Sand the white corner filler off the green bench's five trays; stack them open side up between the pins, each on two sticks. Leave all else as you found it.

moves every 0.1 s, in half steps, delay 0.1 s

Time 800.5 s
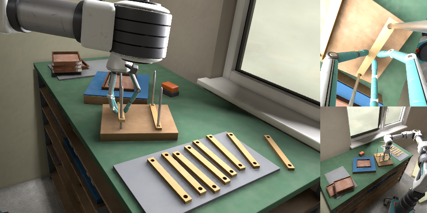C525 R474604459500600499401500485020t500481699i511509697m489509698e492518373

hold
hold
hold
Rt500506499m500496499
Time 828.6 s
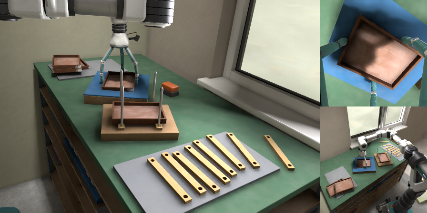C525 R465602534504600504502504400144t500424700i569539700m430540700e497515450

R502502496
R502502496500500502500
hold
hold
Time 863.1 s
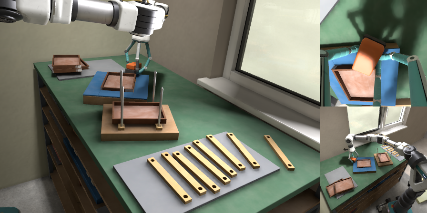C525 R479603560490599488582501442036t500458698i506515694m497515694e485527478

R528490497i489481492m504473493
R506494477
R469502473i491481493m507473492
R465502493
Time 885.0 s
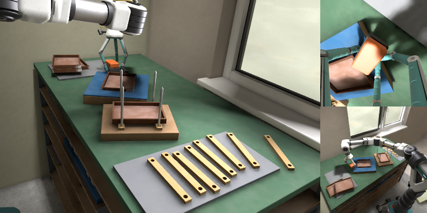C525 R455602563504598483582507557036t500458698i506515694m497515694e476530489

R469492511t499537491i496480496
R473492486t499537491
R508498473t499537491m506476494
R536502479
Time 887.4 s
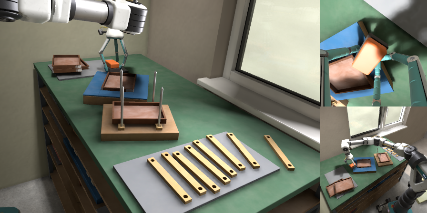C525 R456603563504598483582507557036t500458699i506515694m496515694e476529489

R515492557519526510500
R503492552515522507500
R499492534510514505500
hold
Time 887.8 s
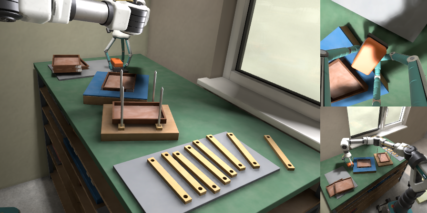C525 R459603572497600491589507546036t500458699i506515694m496515694e476529489

hold
hold
hold
R482496484491488495500
R467496471483476489500
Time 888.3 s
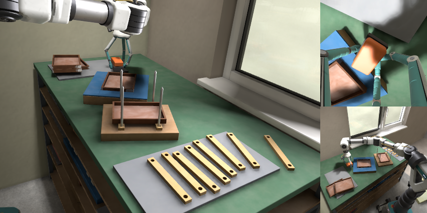C525 R459602573496600493590507544036t500458699i506515694m496515694e476529489

R459496466479472488500i494479494m504475493
R463494467483476489500
R474494458
R486496451
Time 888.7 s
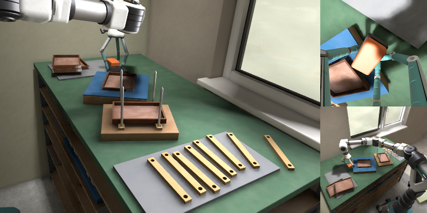C525 R454602568503599484583507555036t500458699i506515694m496514694e473529493

R514500459498498500500
R538504475
R521500506
R492496523
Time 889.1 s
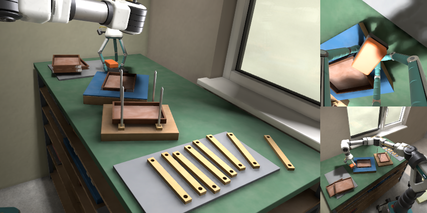C525 R454602563504598482582507557036t500458698i506515694m496514694e476529489

R469490509
R471492487
R507498471
R540502480502502500500
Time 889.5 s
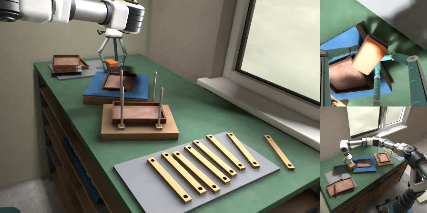C525 R453602564504598481582507557036t500458699i506515694m496514694e475529491

R545502514509512505500
R534500541515524509500
R515492557519526510500
R503492554517522509500
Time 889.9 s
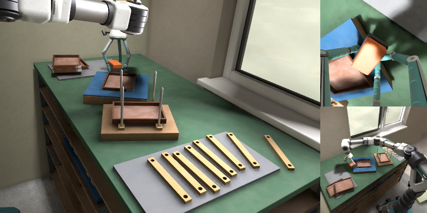C525 R458603565501599485585507552036t500458699i506515694m496514694e477529488

R499494536510514505500
R499494516
hold
R498496498502500500500
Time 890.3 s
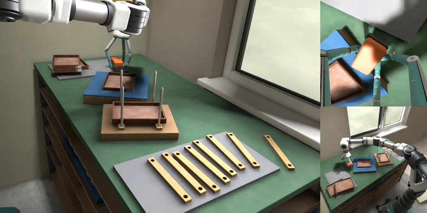C525 R459602573496600492590507544036t500458699i506515694m496514694e476529490

hold
hold
hold
Ri494478494m504476494
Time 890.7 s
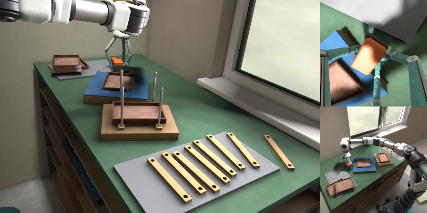C525 R459602573496600493590507544036t500458699i506515694m496514694e476529489

R498494496
R493484487500496500500
R484474475500490498500
R470468457502480498500
R458468439502470496500
R445474423502462496500
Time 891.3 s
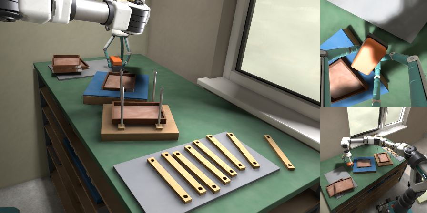C525 R457600570497600493587506548036t500458699i506515694m496514694e478528487

R438482415500458496500
R434490410500458498500
R433496408500456498500
R435500407500456496500
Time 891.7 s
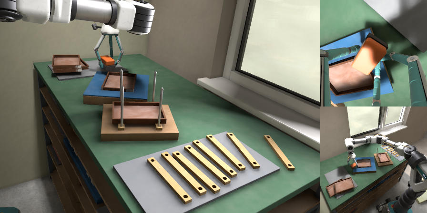C525 R448597558502600494575503567036t500458699i506515694m496514694e483527480

R442504409500456496500
R452510416500460496500
R467518423500464498500
R484524439500472498500
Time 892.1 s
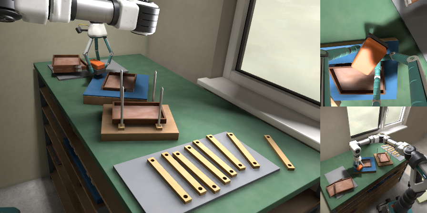C525 R439598543506600495556501583036t500458699i506515694m496514694e487526474

R498524456500480500500
R502516476500488500500
hold
hold
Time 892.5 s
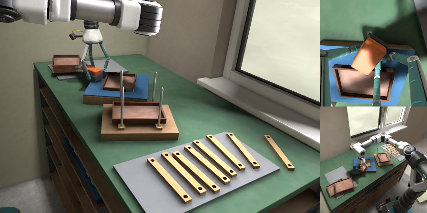C525 R437602535507600497544500590036t500458699i506515694m496514694e489525469

R498498496
hold
hold
R495496533495506492500
R492496567493510485500
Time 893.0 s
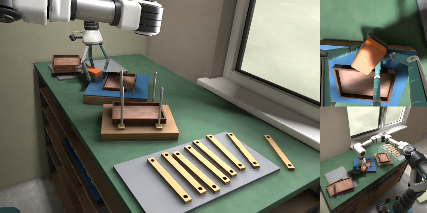C525 R437603534507600496543500590036t500458699i506515694m496514694e489525469

R487496596490512479500
R489496597490512479500e429520603
R513494573495510484500
R534494539
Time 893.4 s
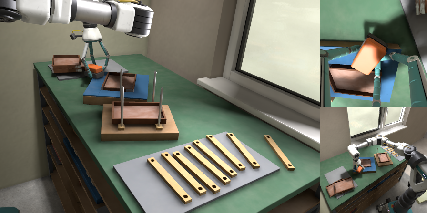C525 R437603547515598491549501587036t500458699i506515694m496514694e480530483

R536500477i494477494m503476495
R516504434
R488502461500500498500
R473494516i490479493m499477496
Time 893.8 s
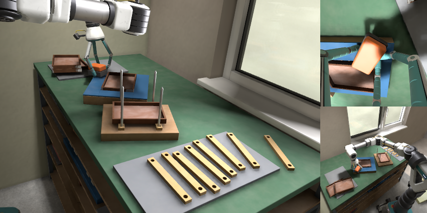C525 R441603548519598489551500586035t500457699i508514694m499514694e480529484

R488492549
R514494539
R526498478t500538490m502476494
R514502432
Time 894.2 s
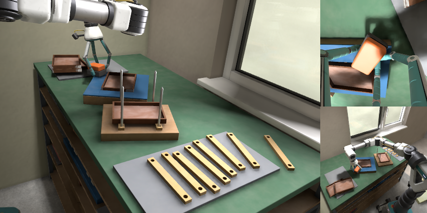C525 R440602552519597488551500586036t500458699i506514694m496514694e478530487

R488500459
R473496514i490479493m499477496
R488492547
R514494539i492478494m502476495
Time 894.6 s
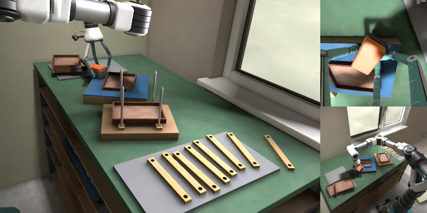C525 R439603547519598489551500586035t500458699i506514694m496514694e480529484

R526498480
R514502434
R488502459
R473496514
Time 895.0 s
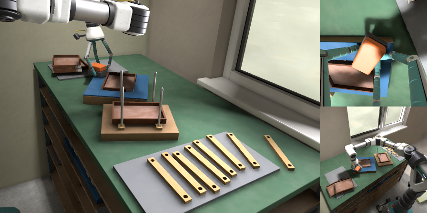C525 R441602549519598489551500586035t500457699i507514694m497514694e480529484

R488492547
R513494537
R524498478
R514502434
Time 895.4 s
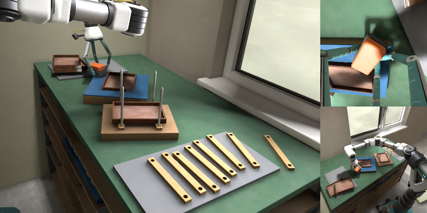C525 R440603552519597488551500586035t500457699i506514694m496514694e478530487

R488500461
R473496514t500538491i486483492m510482492
R488492547
R513494537i489481492m512481491
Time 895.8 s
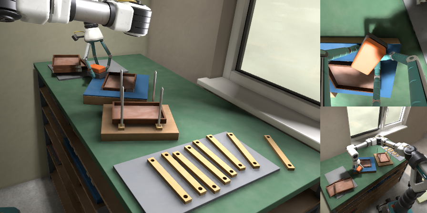C525 R439603547519598489551500586035t500458699i506514694m496514694e480530484

R526498478
R514502434
R488500461i486480492m507480494
R471494517i483480491m504480495
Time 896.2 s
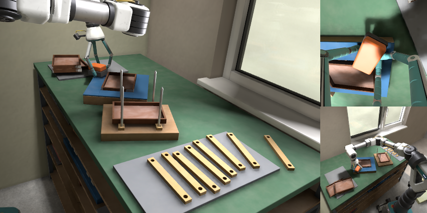C525 R441603548519598489551500586036t500459699i509515694m501515692e480530484

R486492549
R513492537
R526498478i487480492m508479494
R514502434
